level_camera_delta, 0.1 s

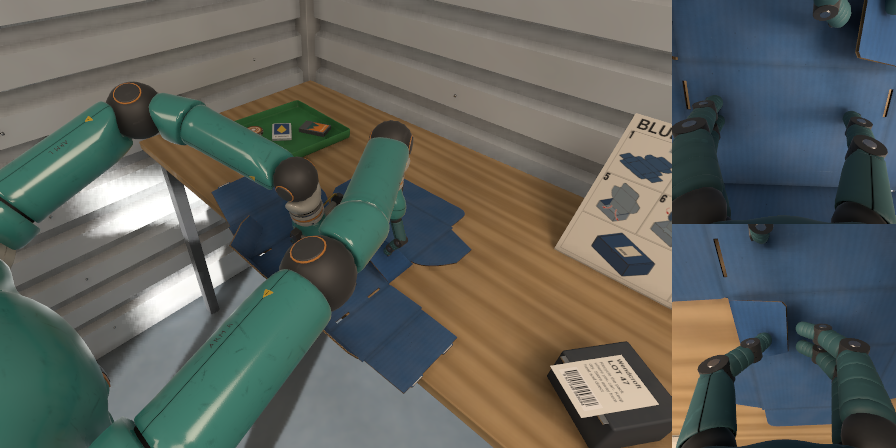R 91 585 618, -1 100 1, -69 -1 72, 27, tips 0 -22 146, 12 21 147, -12 21 147. L -22 607 592, 17 97 18, 68 2 -73, 126, tips 0 76 145, 12 -74 147, -12 -76 145. Base. Camera 1424, 0 65 76, 100 0 0

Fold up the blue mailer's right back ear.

R510488491500500500489t500509497i500493498m500493498 L499512500499500500493t500490503i500500500m500525507 B500500500
